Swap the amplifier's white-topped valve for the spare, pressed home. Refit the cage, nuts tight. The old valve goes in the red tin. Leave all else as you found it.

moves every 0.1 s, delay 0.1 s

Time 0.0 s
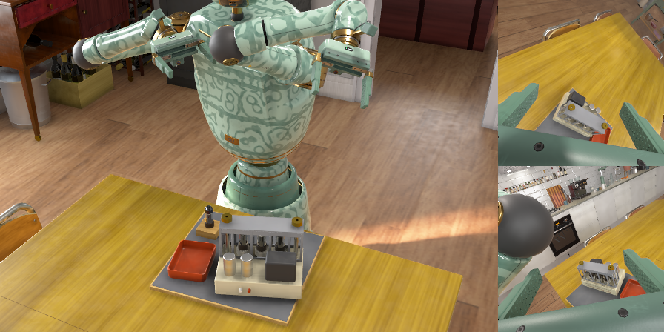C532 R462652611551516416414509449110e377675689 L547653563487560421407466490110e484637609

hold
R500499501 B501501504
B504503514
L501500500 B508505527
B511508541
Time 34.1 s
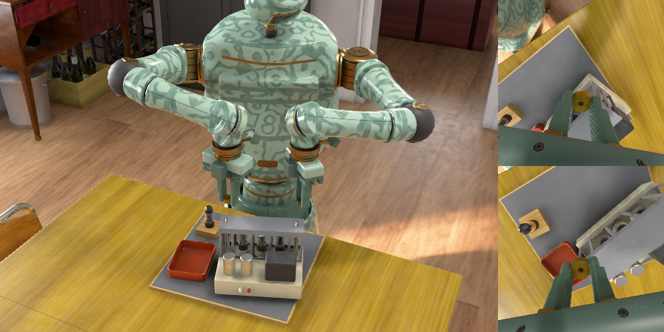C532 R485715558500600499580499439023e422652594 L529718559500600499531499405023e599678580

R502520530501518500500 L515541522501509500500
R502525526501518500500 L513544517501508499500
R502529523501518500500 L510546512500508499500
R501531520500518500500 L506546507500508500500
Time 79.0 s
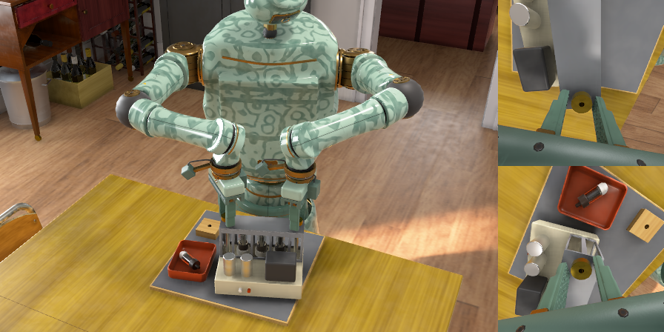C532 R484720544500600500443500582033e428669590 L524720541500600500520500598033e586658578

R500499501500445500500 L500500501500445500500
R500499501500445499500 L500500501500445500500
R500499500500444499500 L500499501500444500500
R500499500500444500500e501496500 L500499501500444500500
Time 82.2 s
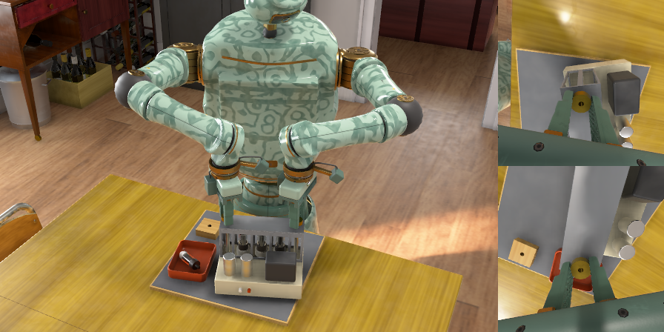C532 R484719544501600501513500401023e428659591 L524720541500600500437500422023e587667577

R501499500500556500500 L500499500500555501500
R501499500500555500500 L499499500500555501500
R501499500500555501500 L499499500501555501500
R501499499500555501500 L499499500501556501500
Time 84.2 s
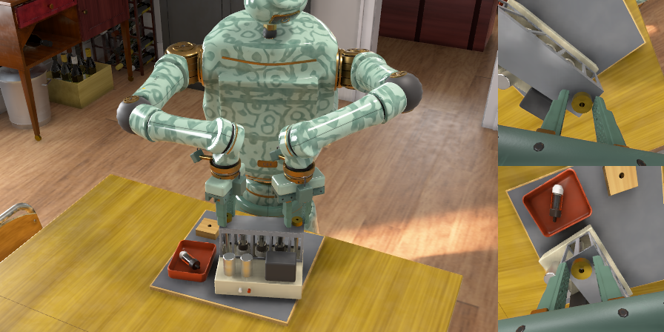C532 R483719544500600500544500590033e428674589 L523720541500600500595500531033e585654578

hold
R500500501 L500499501
hold
hold
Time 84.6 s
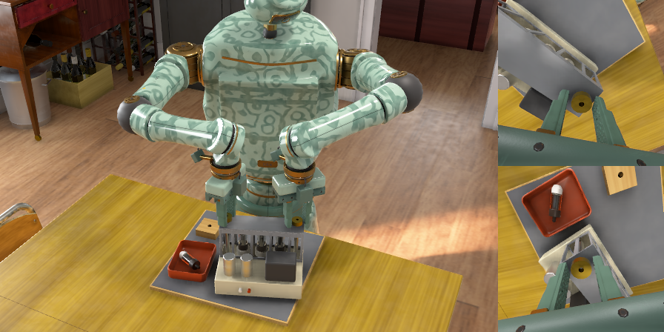C532 R484719544500600500543500590033e428674589 L523720541500600500595500531033e585654578

hold
R500499501500484500500e500501500 L500499501500484500500
R500499501500466500500 L500499501500466500500
R500499501500455500500 L501500500500455500500
R500499500500448500500 L501500500500448500500e502507499
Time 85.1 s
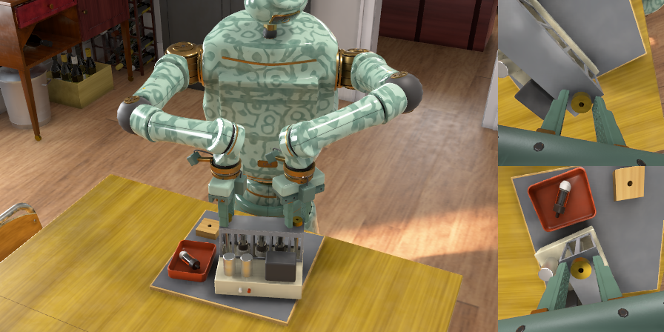C532 R484719544500600500511500599033e428673589 L523720541500600500579500561033e585655578

R500499500500445499500 L500499501500445500500
R500499501500445499500 L500499501500445500500
R500500501500445500500 L500500501500445500500
R500499501500445500500 L500500501500444500500
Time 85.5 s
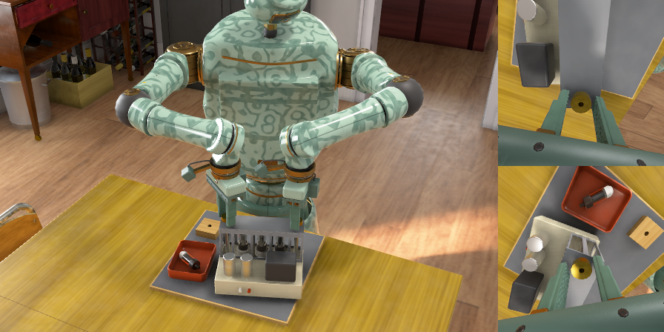C532 R484719544500600500435500576033e427668590 L524720541500600501510499600033e586658578

R500499501500445500500 L501500501500444500500
R500499500500444500500 L500499501500445499500
R500499500500444500500 L500499501500445499500e501509499
R500499501500445499500 L500499501500445500500
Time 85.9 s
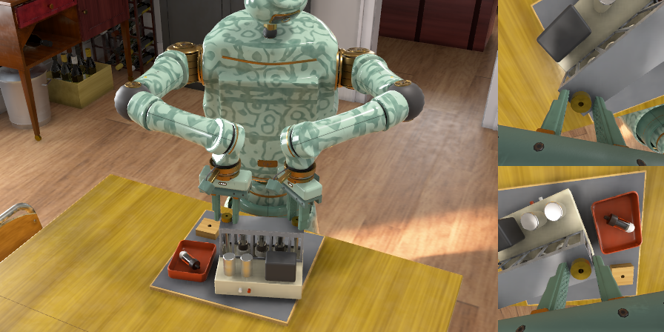C532 R484719544500600500400500502033e428664590 L524720541500600501433500574033e586661577

R500500501500445499500 L500500501500444500500
R500499500500445500500 L500500500500445499500
R500499501500445500500 L500500501500445499500
R500499501500445500500 L500499501499445500500
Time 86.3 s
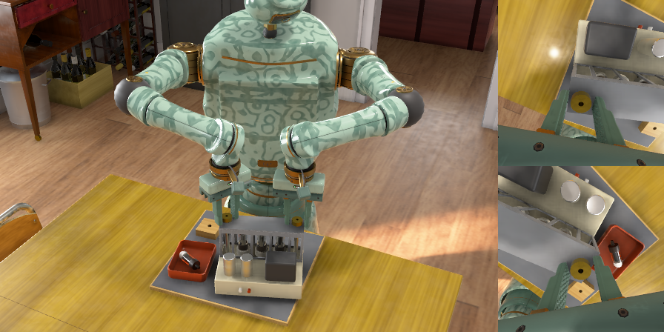C532 R484719544500600500431500428033e428660590 L524720541500600501400500500033e587664577

R500499501500445500500 L500499501499445500500
R500499501500445500500e501497500 L500500501500445500500
R500499500501444500500 L500500501500444500500
R500500500501444500500 L500499501500444499500
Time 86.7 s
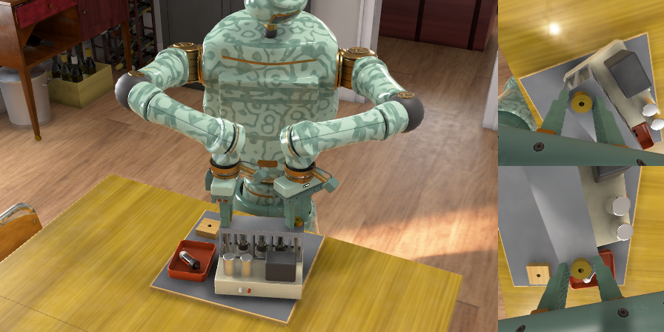C532 R484719544500600500507500400033e429658590 L524720541500600500433500426033e587668577

R500499500500445499500 L500499501500445499500
R500499501500446499500 L500500501500446500500
R500499501500452500500 L500500501500452500500e499513500
R500499501500460500500 L500500501500461500500
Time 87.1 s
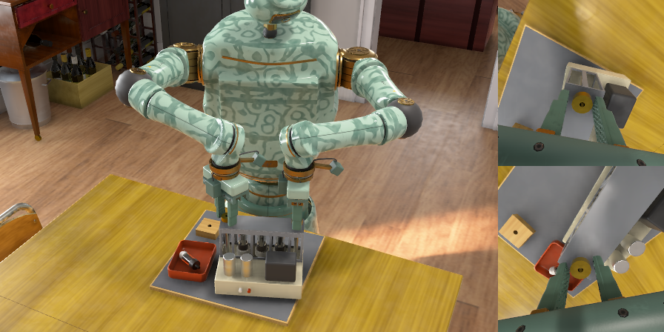C532 R484719544500600500578500437033e429656591 L524720541500600500509500400033e586672577

R500499501500477500500 L500499501500477500500
R500499501500492500500 L500499500500492500500
hold
R500500500500500500481 L500500501500500500481
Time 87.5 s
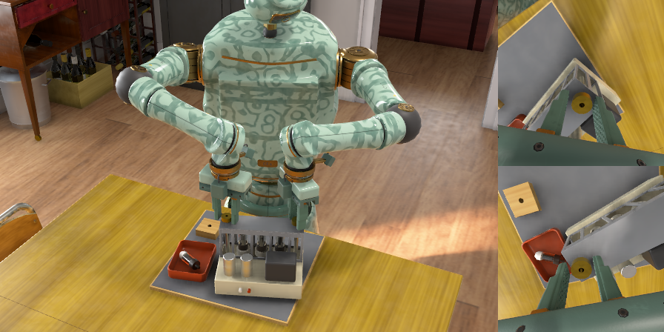C532 R484719544500600500593500462033e429655591 L524720541500600500537500407033e586674577

hold
hold
R500499501
R500499501500504500500 L500499501500504500500
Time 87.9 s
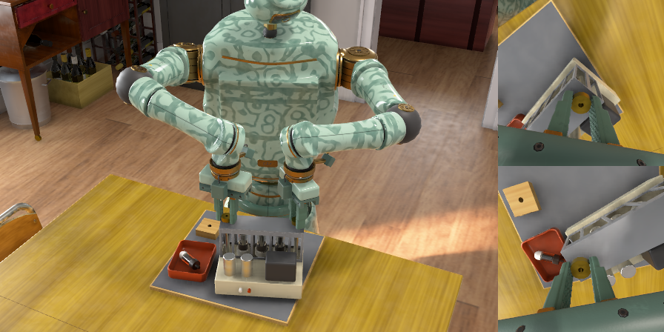C532 R484719544500600500593500462024e429655591 L524720541500600500537500407023e586674577

R500499501500523500500 L500499501500523500500
R500499501500543500500 L500499501500543500500
R500499501500553500500 L500499501500553500500
R500499501500555500500 L500499501500555500500
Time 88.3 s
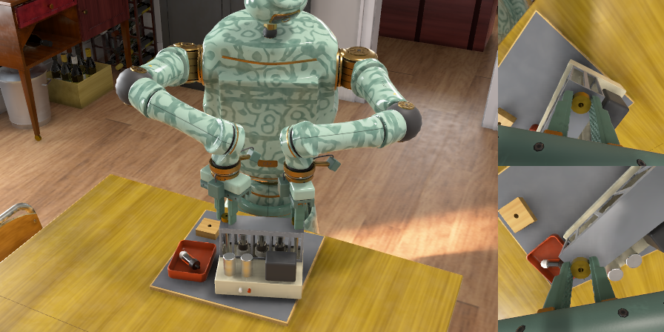C532 R484719544500600500568500426024e429657591 L524720541500600500494500400023e587671577

R501499501500555501500 L500499501501555500500
R501499501500555501500e499508499 L500499501501555500500
R501499500500555500500 L500499501500555500500
R501499500500555500500 L500499501500555500500
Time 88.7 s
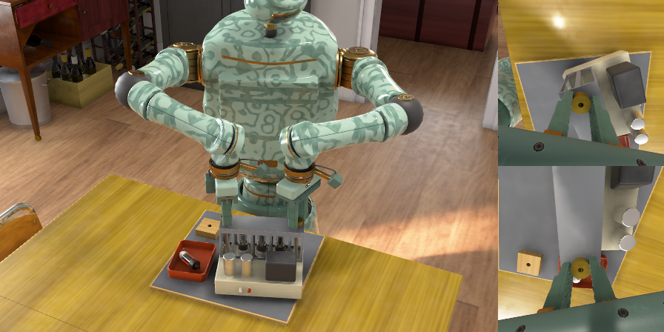C532 R484719544500600500491500400024e428660590 L524720541500600500422500437023e587666577

R501499500500555501500 L500499501500555500500
R501499500500556501500 L500499501500555500500
R501499500500556501500 L500499501501556500500
R500499500500555501500 L500499501500556500500
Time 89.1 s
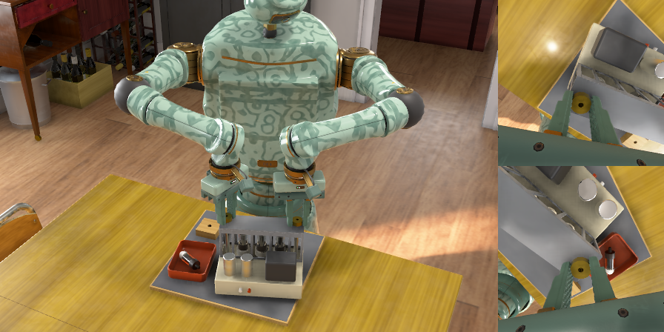C532 R484719544501600501420501440024e428662590 L524720541500600500401500516023e587662577

R500499500500555501500 L500499501500555500500
R500499499500556501500 L500499501500555500500
R500499499500556501500 L500499501500555500500
R500499499500555501500e501510499 L501499501500555500500
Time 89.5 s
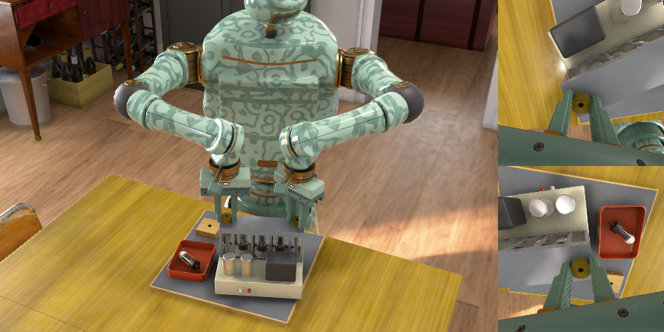C532 R484719544501600500402501519024e427665590 L524720541500600500446500584023e586659578

R500499499500555501500 L501499501500555500500
R500499500500555501500 L501499501500555500500
R500499500500555501500 L501499501500556500500
R499499500501556501500 L501499501500556500500
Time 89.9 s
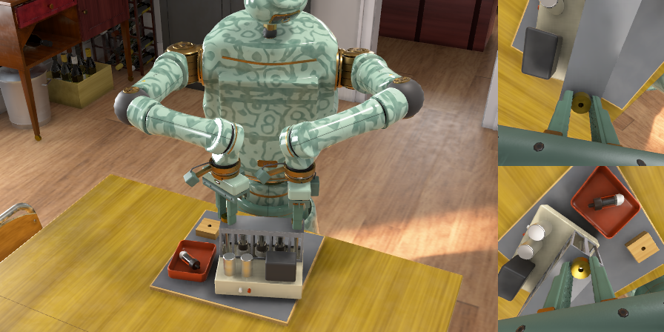C532 R484720544501600499448501585024e427670590 L524720541500600500526500597023e586657578

R499499500501556501500 L501499501500555500500
R499499500501555501500 L501499501500555500500
R500499500501555501500 L501499500500555500500
R500499501501551501510 L501499500500550500510
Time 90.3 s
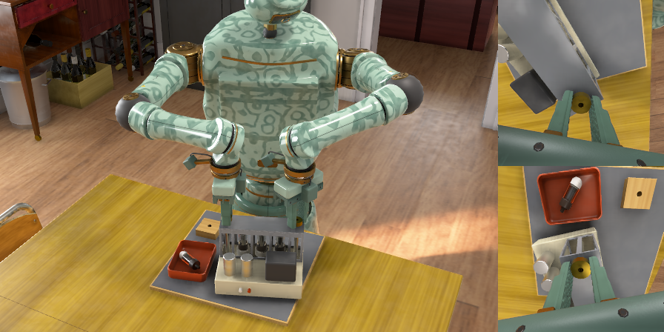C532 R484720544500600499528501596024e428674590 L524720541500600500589500546023e585654578

R500499501501531500500e503508499 L500499500500531500500
R500499501501511500500 L500499501500511500500
L500499501
hold
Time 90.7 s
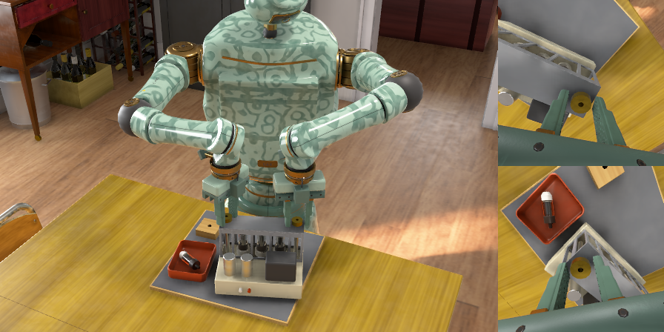C532 R484719544500600500563500578034e428676589 L524721541500600500600500509033e585654579

hold
hold
R500500500500483500500 L500499500500484500500
R500500501500466500500 L500499501500466500500
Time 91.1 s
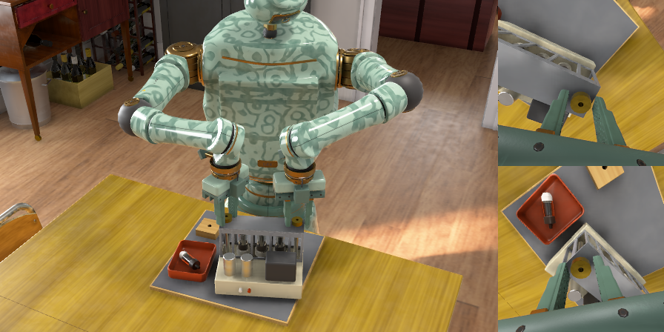C532 R484719544500600500555500584034e428675589 L524720541500600500598500519033e585654578

R500499501500455500500 L500499501500455500500
R500499501500449500500 L500500501500449500500
R500499500500445500500 L500500500500445500500
R500500500500444499500 L500499501500444500500e502507499
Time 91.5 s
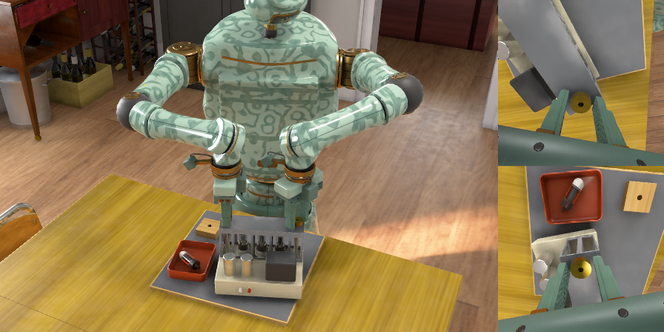C532 R484719544500600500483500599034e428671589 L524720541500600500560500580033e585656578

R500500501500445499500 L501499501500444500500
R500499501500445500500 L500499501500445500500
R500499501500445500500 L500499500500445500500
R500499500500445499500 L500499500500445500500
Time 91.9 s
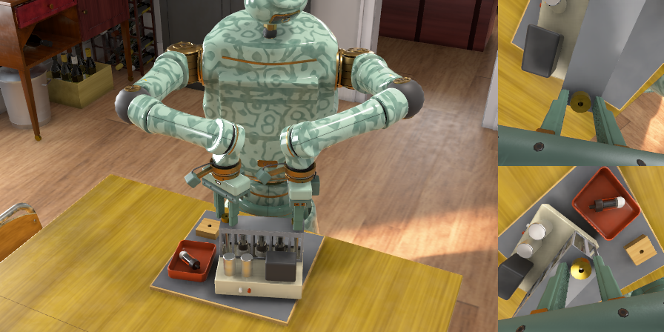C532 R484720544500600500416500554034e428666590 L524720541500600500480499598033e586658578

R500499501500445499500 L500500501500445499500
R500499501500445500500 L500500501500445499500
R500499501500445500500e501495500 L500499501499445500500
R500499500500444500500 L500499501499444500500
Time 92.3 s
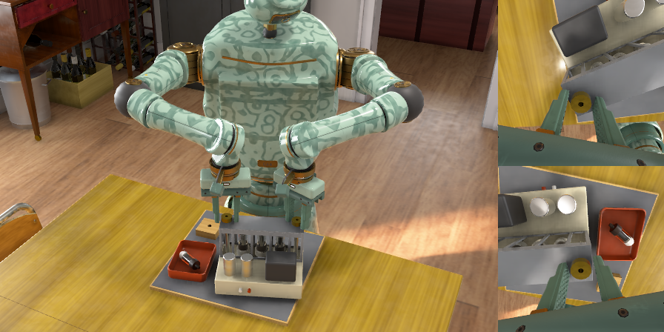C532 R484719544500600500404500474034e428663590 L524720541500600500414500551033e587661577

R500500500500445500500 L500500501500445500500e501511499
R500500501500445499500 L500499501500445500500
R500499501500444499500 L500500501500444500500
R500499501500445500500 L500500501500445499500
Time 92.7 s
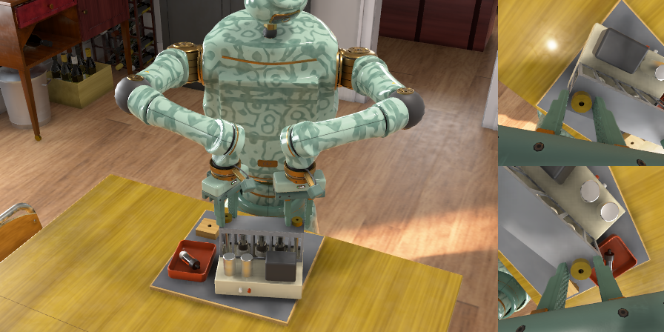C532 R484720544501600500455501410034e428660590 L524720541500600500405500470033e587665577

R500500500500445500500 L500499500500445499500
R500499500500445500500 L500499500500445500500
R500499501500445500500 L500500501500445500500
R500499501501446500500 L500500501500446500500
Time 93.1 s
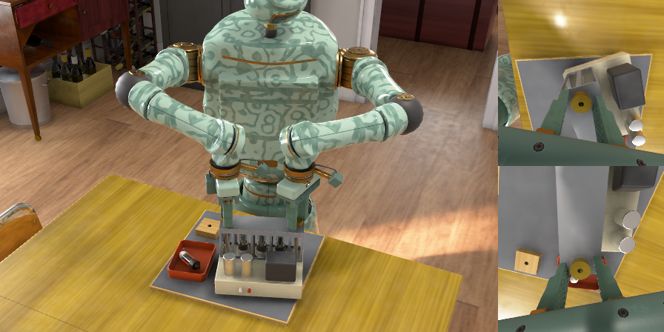C532 R484720544500600500536500407034e429657591 L524720541500600500458500409033e587669577

R500499500500451499500 L500499501500451500500
R500499501500460499500 L500499501500461500500
R499500501500477500500 L500500501500477499500
hold
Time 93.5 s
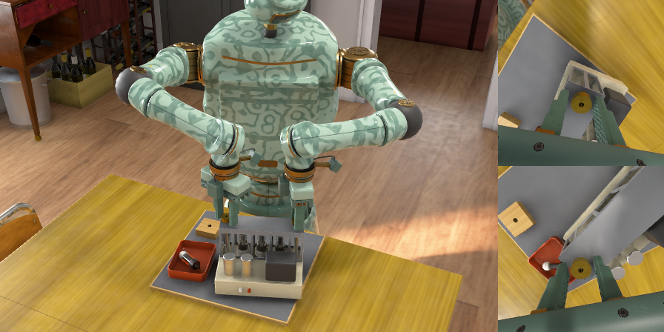C532 R484720544500600500581500441034e429656591 L524720541500600500514500401033e586671577

hold
R501499501500500500480 L500499500500500500481
hold
hold
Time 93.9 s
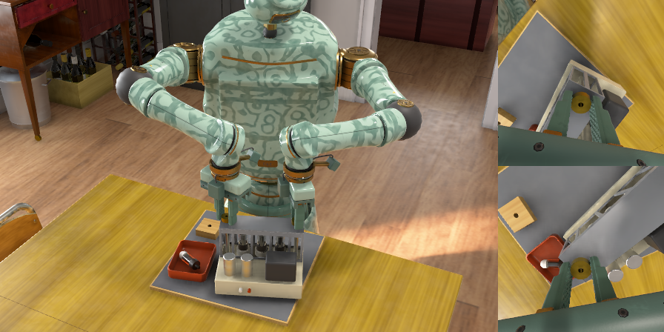C532 R484720544500600500582500442024e429656591 L524720541501600500515500401024e586671577

hold
R500499501500504500500 L500499501500504500500
R500499501500523500500 L500499501500524501500
R500499501500544500500 L500499501500544501500
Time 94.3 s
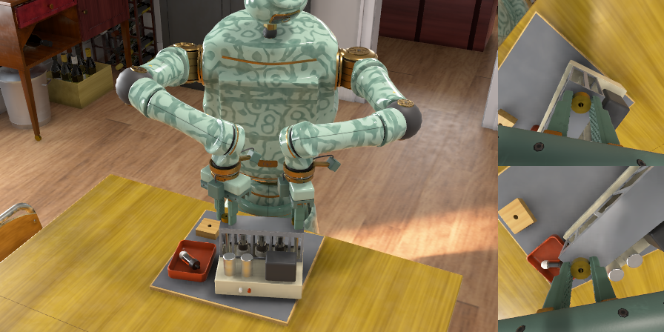C532 R484720544500600500572500431024e429656591 L524720541501600500500500400024e586670577

R500499501500554500500e497509499 L500499501500553501500
R500499501500555501500 L500499501500555501500
R500499501500555501500 L500499501500555501500
R501499500500555501500 L500499501500555501500
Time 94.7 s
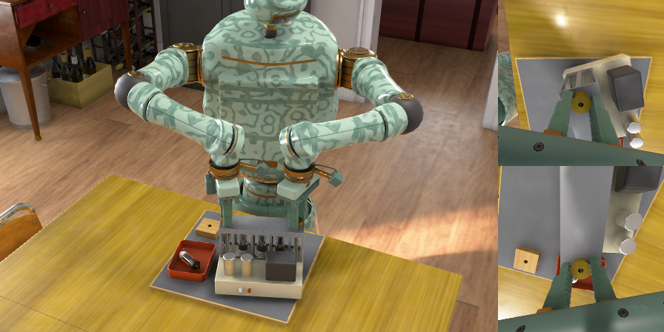C532 R484720544501600500499500400024e428659591 L524720541501600500427500432024e587666577

R501499500500555501500 L500499501501555501500
R500499500500556501500 L500499501501556501500
R500499500500556501500 L500499501501556501500
R500499500500555501500 L500499501501555500500
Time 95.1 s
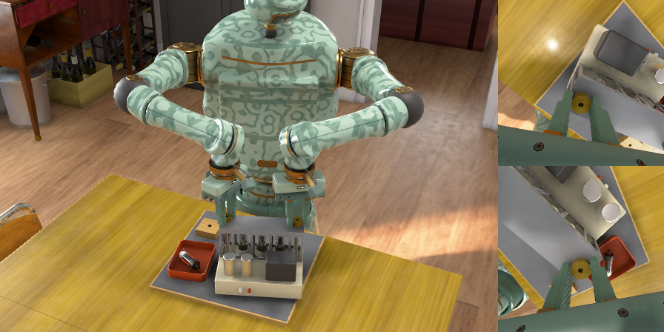C532 R484720544501600500425501434024e427662590 L524720541500600500400500509024e586662577

R500499500500555501500 L500499501501555500500
R500499500500555501500 L500499501501555500500
R500499500500556501500 L500499501501555500500
R500499500501556501500 L501499501501555500500
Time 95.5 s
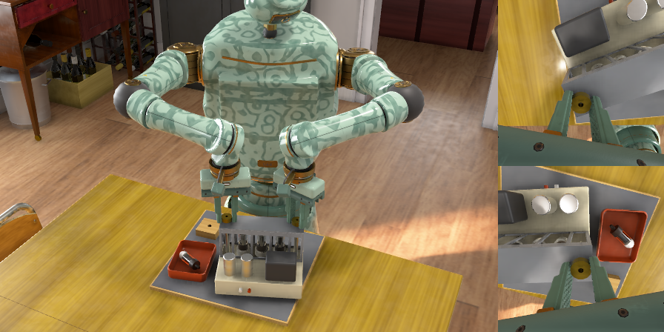C532 R484720544501600499401501512024e427665590 L524720541500600499439500579024e586659578

R500499500501555501500 L501499501501556500500
R500499500500555501500e502511499 L501499501501555500500
R500499500501555501500 L501499501501555500500
R500499500501556501500 L501499501501555500500
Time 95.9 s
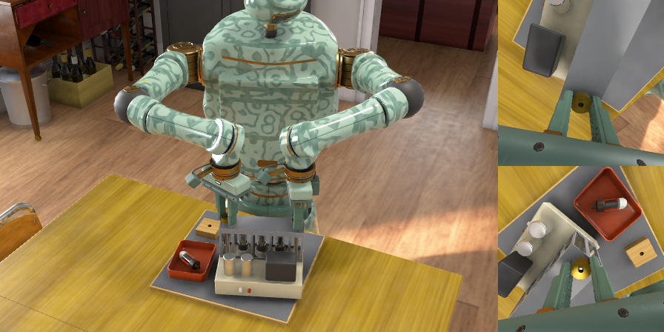C532 R484720544501600499442501581024e427669590 L524720541500600500518500598024e586657578

R500499500501556500500 L501499501501555500500
R500499500501555500500 L501499501500555499500
R500499500501555500500 L501498500500555499500
R500498500501555500500 L501498500500556499500
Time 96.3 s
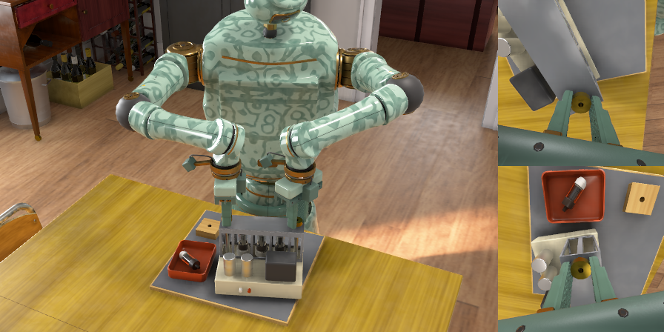C532 R484720544500600499522501598024e428673590 L524721541499600500585500552024e585655578

R500498501501555500500 L500498500500556499500
R500498501501551500500 L500498500500551499500
R500498501501532500500 L500498500500532499500
R500498501501512500500
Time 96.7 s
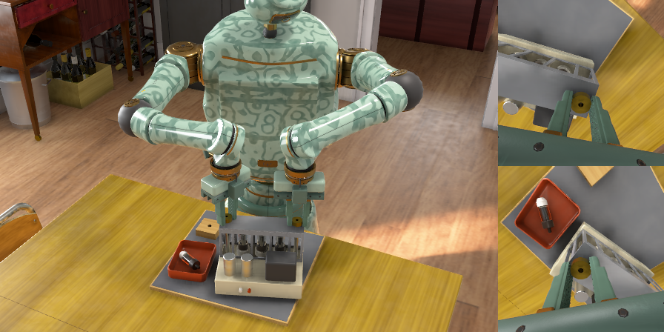C532 R484720544500600500578500562024e428677590 L524721541500600501599501487024e585653579

L500498500500503499500
hold
hold
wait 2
R500498501500501500510 L500498500499501500510
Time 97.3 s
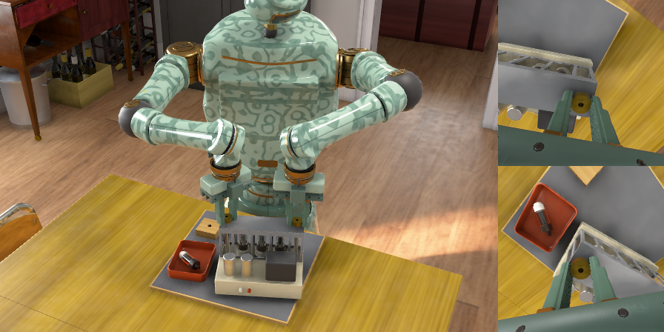C532 R484720544500600500579500561024e429677589 L524721541500600501599500485024e584653579

R500498501500501500509 L500498500499501500509
L500499501
hold
R500500501500487500500 L500500501500488500500
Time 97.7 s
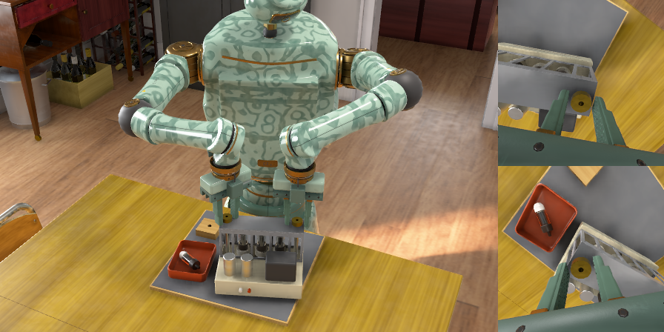C532 R484720544500600500580500560033e429676589 L524720541500600500599500485033e585653579

R500500501500466500500 L500500501500466500500
R500499501500451500500 L501499501500451500500e503506499
R500499500500446500500 L500499501500446500500
R500499500500458500500 L500500501500458500500
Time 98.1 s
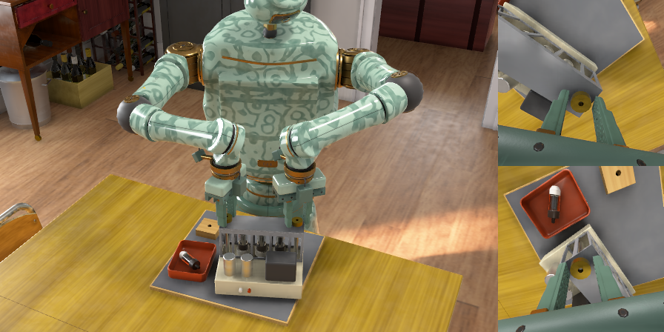C532 R484720544500600500528500596033e428673589 L524720541500600500588500547033e585655578

R500499500500480500500 L500499500500480500500
L500499501500495500500
R500499501
R500499501500500500481
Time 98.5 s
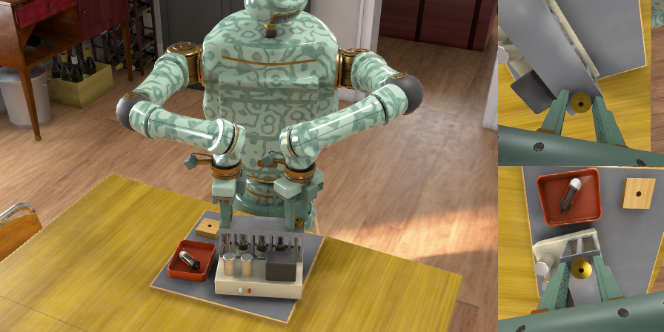C532 R484720544500600500510500599033e428672589 L524720541500600500579500562033e585655578

hold
hold
hold
R500499500500513500500 L501499500500512500500
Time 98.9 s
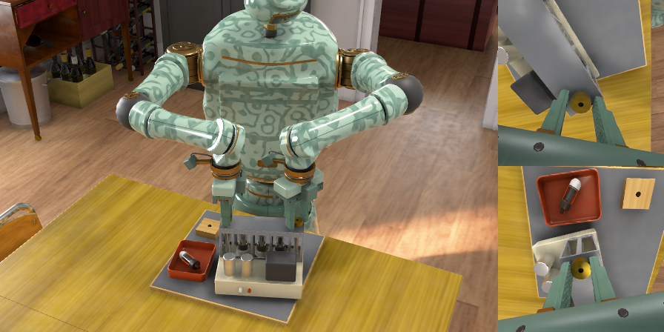C532 R484720544500600500510500600024e428672589 L524720541500600500579500562033e585655578

R500499500500535500500 L501499500500534500500
R500499500500538500500e502511500 L500499501500538500500
R500499501500522500500 L499499501500521500500
hold
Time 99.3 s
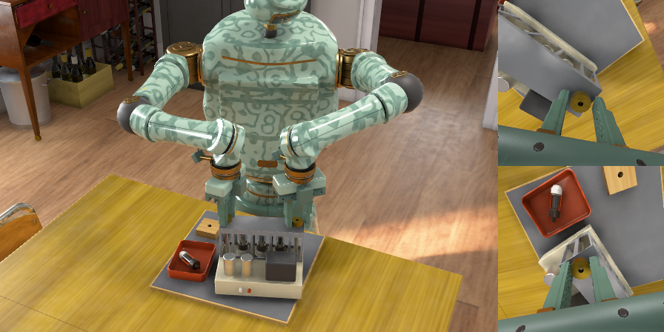C532 R484720544500600500547500588024e428675589 L524720541500600500597500524033e585654578

hold
hold
hold
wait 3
R500499501500515500500
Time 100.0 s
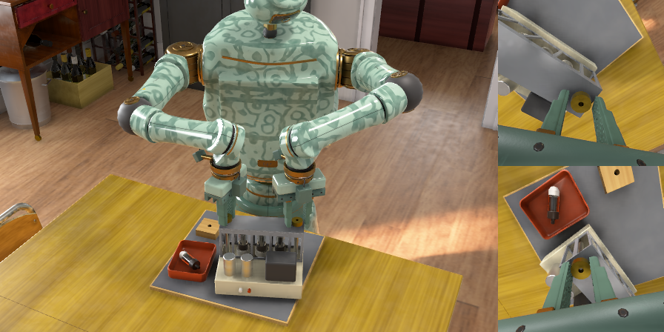C532 R484720544500600500549500587024e428675589 L524720541500600501597500524033e585654578

R500499501500526500500
R500499501500520500500
R500499501500509500500
hold
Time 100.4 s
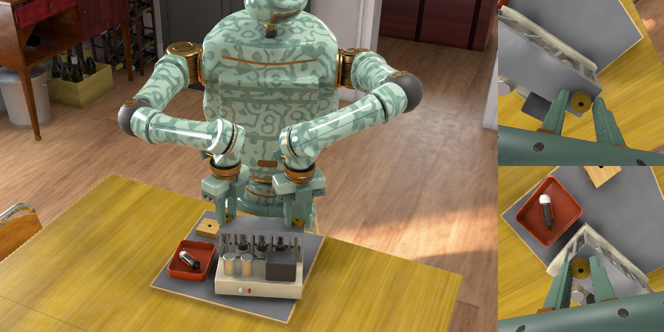C532 R484720544500600500567500574024e428676589 L524720541500600501597500525033e585654578

hold
R500499501500503500521 L500500501500500500481
hold
hold
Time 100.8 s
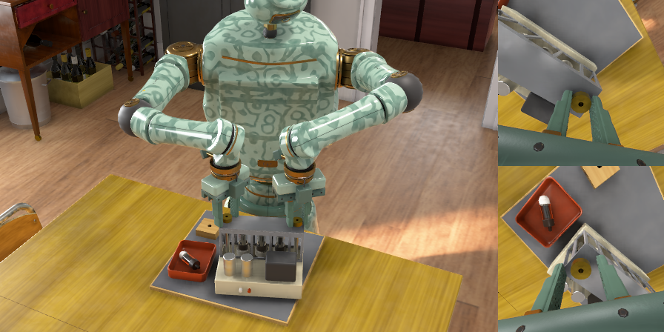C532 R484720544500600500568500573045e428676590 L524720541500600501597500525024e585654578

hold
L500499500500509500500
L500499500500526500500
L500499500500530500500
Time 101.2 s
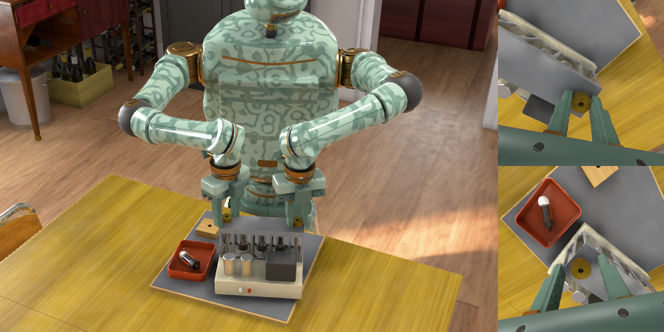C532 R484720544500600500569500572045e428676590 L524720541500600501600500509024e585654578

L500499500500517500500
hold
hold
L500499500499503500521
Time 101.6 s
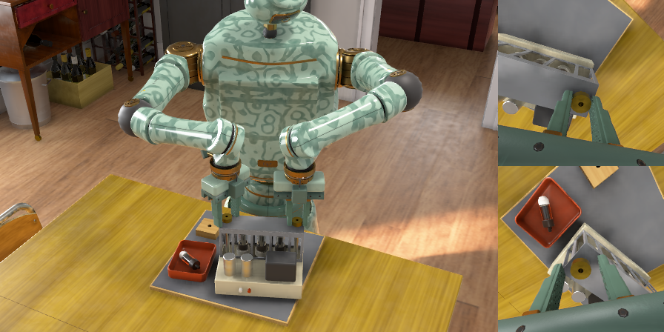C532 R484720544500600500569500572045e428676590 L524720541500600501600500496024e585654579

hold
hold
hold
R500497501499500500500 L500498501
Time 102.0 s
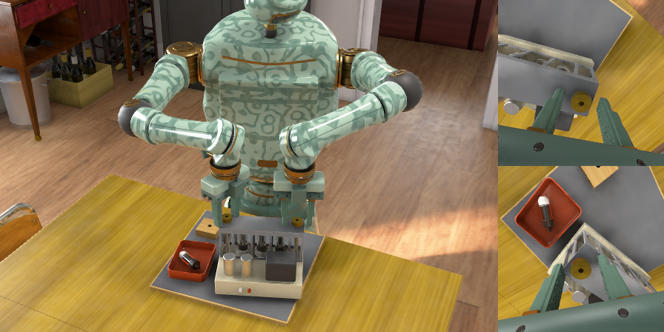C532 R484720544500600500569500572045e428676589 L524720541500600500600500493045e585653579

R500489500497498500500 L500489501498498502500
R499478500494496499500 L501479501495496503500
R494470507490494498500 L507470506491494505500
R488468515487491498500 L514468513489491507500
